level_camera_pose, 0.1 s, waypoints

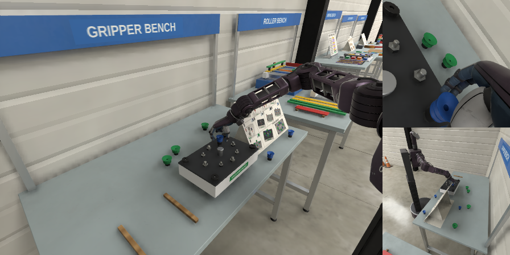R 119 495 805, 0 100 0, -95 0 32, 46, tips 12 10 104, 20 69 105, 5 69 105, -8 34 53, -18 33 47. Base. Camera 635, -1 47 88, 100 3 0
R530624451500600500405500532046t500500500i500500500m500500500r500500500l500500500 B500500500

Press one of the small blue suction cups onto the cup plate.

R530618451500600502405499532046i500501499r500500503l500500501
